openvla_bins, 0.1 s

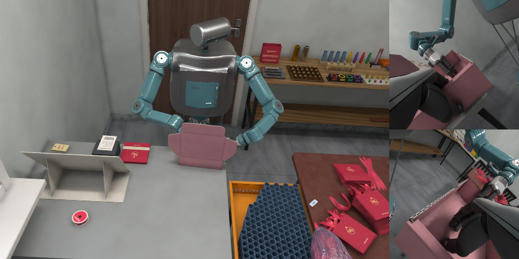R -4 108 1805, -4 76 64, 100 3 3, 26, tips 16 26 123, 21 67 125, 4 67 125. L 157 127 1775, -26 72 64, 96 28 8, 8, tips 16 -37 122, 21 -60 125, 4 -61 124. Base. Camera 2041, 5 -76 -64

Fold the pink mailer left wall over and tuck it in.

128 128 128 128 128 128 30 128 128 128 128 128 128 128 128 128 128 128 128 128 128 128 0 128 128 128 128 128 128 128 128 128 128 128 128
